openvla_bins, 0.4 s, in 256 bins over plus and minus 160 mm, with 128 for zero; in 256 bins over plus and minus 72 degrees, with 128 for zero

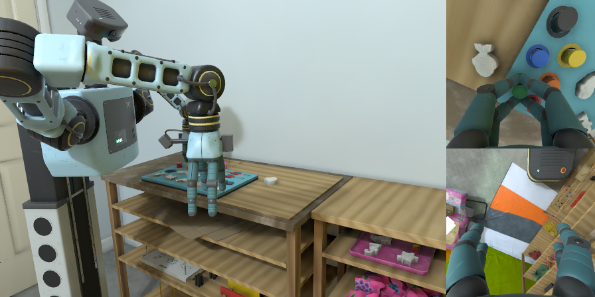R -29 94 680, 4 97 22, 13 -22 97, 112, tips 19 -66 131, 19 66 131, -19 66 131, -19 -66 131. L -151 49 1597, 5 97 22, -14 22 -96, 0, tips 19 4 131, 19 -7 132, -19 -6 131, -19 5 131. Base. Camera 452, -4 -97 -22

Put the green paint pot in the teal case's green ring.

128 128 128 128 128 128 255 128 128 128 128 128 128 128 128 128 128 128 128 129 137 130 128 128 128 0 128 128 128 128 127 128 128 127 129 128 128 128 128 128 128
